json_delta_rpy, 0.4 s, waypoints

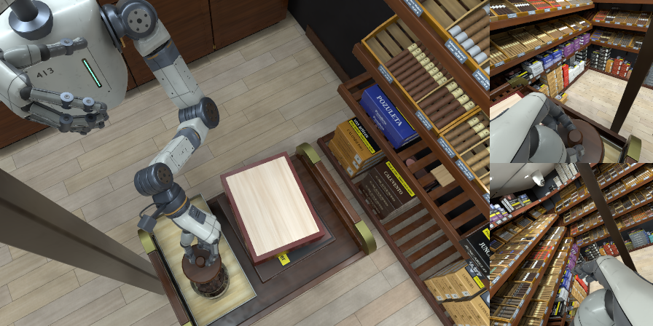R 333 58 647, 14 92 -36, 99 -14 1, 96, tips 15 -12 123, 21 106 124, 4 106 125, -13 107 122, -28 104 102. L 547 69 196, 45 -35 -82, -62 -79 0, 9, tips 15 -30 124, 16 -63 125, 7 -45 63, -10 -43 55, -22 -42 51. Camera 710 93 1102, -33 18 -93, 49 87 0

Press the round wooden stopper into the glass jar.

{"right": {"position": {"x": -0.6, "y": 0.0, "z": 0.4}, "rotation": {"roll": 0.0, "pitch": 0.0, "yaw": 0.1}}, "left": {"position": {"x": 26.7, "y": -0.1, "z": -15.0}, "rotation": {"roll": -0.1, "pitch": -0.3, "yaw": 0.1}, "grip": 0.00, "thumb": {"thumb_x": 2.0, "thumb_y": -17.5, "thumb_z": -5.7}, "index": {"index_x": 2.5, "index_y": 16.3, "index_z": -5.7}, "middle": {"middle_x": 0.0, "middle_y": 0.5, "middle_z": 0.7}, "ring": {"ring_x": -0.1, "ring_y": -0.2, "ring_z": -0.1}, "little": {"little_x": 0.6, "little_y": 0.5, "little_z": 0.4}}}
